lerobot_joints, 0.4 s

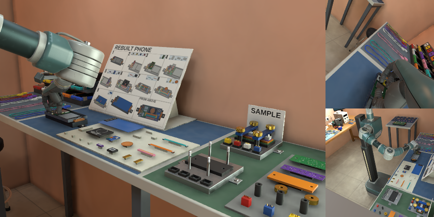R joints 66 13 -86 80 86 -47 -36, 505 177 21, 7 7 -100, -5 100 7, 6, tips 18 32 106, 18 62 108, 6 44 69, -10 42 60, -22 41 55. Torso joints 685. Base. Camera -48 -876 332, 72 65 -25, 68 -74 1
{"j1.pos": 65.8, "j2.pos": 13.2, "j3.pos": -85.8, "j4.pos": 79.7, "j5.pos": 85.9, "j6.pos": -46.9, "j7.pos": -35.7, "grip.pos": 6, "thumb_x.pos": 17.6, "thumb_y.pos": 31.9, "thumb_z.pos": 106.3, "index_x.pos": 18.2, "index_y.pos": 62.0, "index_z.pos": 108.1, "middle_x.pos": 6.4, "middle_y.pos": 43.7, "middle_z.pos": 68.8, "ring_x.pos": -10.2, "ring_y.pos": 41.8, "ring_z.pos": 59.9, "little_x.pos": -21.9, "little_y.pos": 41.1, "little_z.pos": 55.0, "t1.pos": 684.7, "forward.pos": 0.0, "left.pos": 0.0, "turn_left.pos": 0.0}

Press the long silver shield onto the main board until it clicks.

{"j1.pos": 67.1, "j2.pos": 13.7, "j3.pos": -85.1, "j4.pos": 81.1, "j5.pos": 86.2, "j6.pos": -48.2, "j7.pos": -34.5, "grip.pos": 7, "thumb_x.pos": 17.6, "thumb_y.pos": 31.6, "thumb_z.pos": 106.4, "index_x.pos": 18.2, "index_y.pos": 61.6, "index_z.pos": 108.1, "middle_x.pos": 6.4, "middle_y.pos": 43.7, "middle_z.pos": 72.9, "ring_x.pos": -10.2, "ring_y.pos": 41.7, "ring_z.pos": 62.7, "little_x.pos": -21.1, "little_y.pos": 39.8, "little_z.pos": 58.7, "t1.pos": 684.7, "forward.pos": 0.0, "left.pos": 0.0, "turn_left.pos": 0.0}
